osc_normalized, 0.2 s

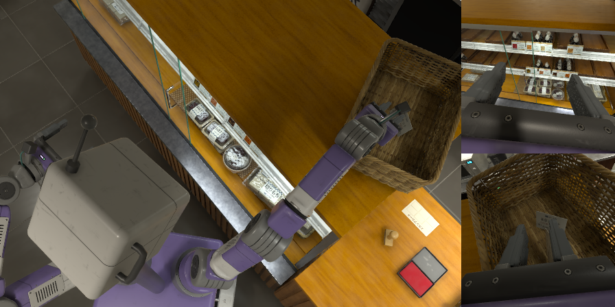R 442 -569 924, 66 -53 -53, -65 -76 -5, 34. L 277 234 837, 82 -50 -29, -56 -81 -20, 94. Camera -137 -215 1922, 37 3 -93, 15 -99 3

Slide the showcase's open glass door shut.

[0.000, 0.000, 0.000, 0.000, 0.000, 0.000, 0.13, 0.000, 0.000, 0.000, 0.000, 0.000, 0.000, -1.00]
